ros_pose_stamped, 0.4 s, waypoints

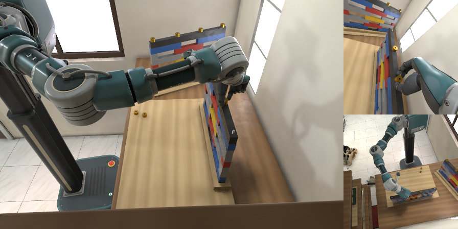R 657 -306 300, 0 -1 -100, 63 77 -1, 21, tips 15 29 124, 24 64 125, 6 65 125, -10 42 58, -22 41 53. Base. Camera 417 -797 743, 11 71 -70, 99 -17 -2
pose: {position: {x: 0.6574, y: -0.3065, z: 0.2999}, orientation: {x: 0.336, y: 0.942, z: -0.003, w: 0.000}}
gripper: {position: 0.0206}
thumb: {thumb_x: 0.0147, thumb_y: 0.0290, thumb_z: 0.1243}
index: {index_x: 0.0240, index_y: 0.0639, index_z: 0.1253}
middle: {middle_x: 0.0055, middle_y: 0.0653, middle_z: 0.1253}
ring: {ring_x: -0.0096, ring_y: 0.0417, ring_z: 0.0581}
little: {little_x: -0.0217, little_y: 0.0414, little_z: 0.0528}
base: {forward: 0.0000, left: 0.0000, turn_left: 0.000}

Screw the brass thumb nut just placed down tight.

pose: {position: {x: 0.6574, y: -0.3065, z: 0.2999}, orientation: {x: 0.238, y: 0.971, z: 0.000, w: 0.002}}
gripper: {position: 0.0000}
thumb: {thumb_x: 0.0159, thumb_y: 0.0448, thumb_z: 0.1195}
index: {index_x: 0.0228, index_y: 0.0564, index_z: 0.1230}
middle: {middle_x: 0.0063, middle_y: 0.0580, middle_z: 0.1221}
ring: {ring_x: -0.0096, ring_y: 0.0402, ring_z: 0.0619}
little: {little_x: -0.0210, little_y: 0.0400, little_z: 0.0551}
base: {forward: 0.0000, left: -0.0001, turn_left: 0.000}
